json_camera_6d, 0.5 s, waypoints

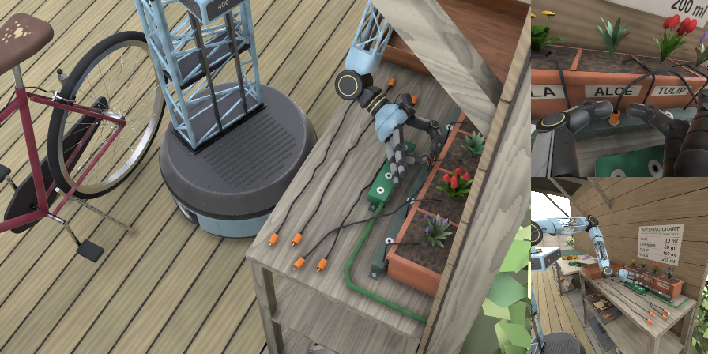R 426 -57 1724, 69 69 -22, -70 56 -45, 20, tips 0 -22 158, 30 124 157, 0 21 160, -30 119 162. Camera 1506, -8 -55 -83
{"arm": {"position": [0.426, -0.057, 1.724], "rotation": [0.190, -0.462, -0.866, -0.698, 0.557, -0.451], "gripper": 0.020, "thumb": [0.000, -0.022, 0.158], "index": [0.030, 0.124, 0.157], "middle": [0.000, 0.021, 0.160], "ring": [-0.030, 0.119, 0.162]}}

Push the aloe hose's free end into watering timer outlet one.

{"arm": {"position": [0.417, -0.068, 1.724], "rotation": [0.196, -0.454, -0.869, -0.697, 0.559, -0.449], "gripper": 0.021, "thumb": [0.000, -0.023, 0.158], "index": [0.030, 0.125, 0.157], "middle": [0.000, 0.021, 0.160], "ring": [-0.030, 0.124, 0.157]}}
